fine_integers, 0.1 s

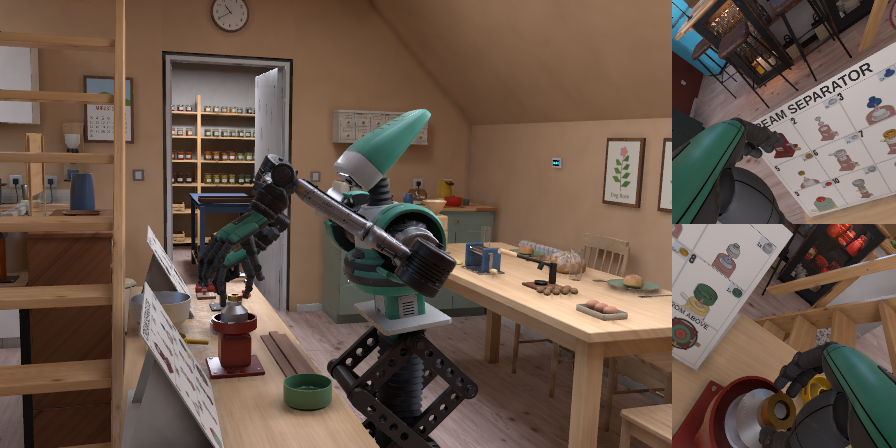R 439 7 203, 0 1 -100, 100 -2 0, 39, tips 18 21 124, 24 75 126, 6 75 125, -10 43 56, -22 41 51. L 489 392 329, 0 0 -100, -98 -20 0, 96, tips 15 12 123, 21 -106 124, 4 -106 125, -13 -107 122, -28 -104 102. Base. Camera 627 1655 598, -26 -96 -12, -96 26 2
43863,692,20284,-22426,-21931,-78,3902,1763,2096,12438,2389,7534,12571,571,7462,12498,-989,4251,5643,-2156,4078,5146,48936,39183,32880,24356,-19815,-16,9600,1513,1200,12309,2107,-10566,12423,401,-10620,12530,-1250,-10690,12154,-2810,-10439,10220,0,0,0

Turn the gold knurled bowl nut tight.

44017,540,20350,-16731,-26632,-172,3964,1575,1936,12437,2389,7462,12563,644,7372,12499,-989,4151,6043,-2056,3878,5646,48968,39174,32881,24362,-19817,-25,9600,1513,1199,12309,2107,-10566,12423,401,-10620,12530,-1250,-10690,12154,-2810,-10439,10220,-17,-5,-2
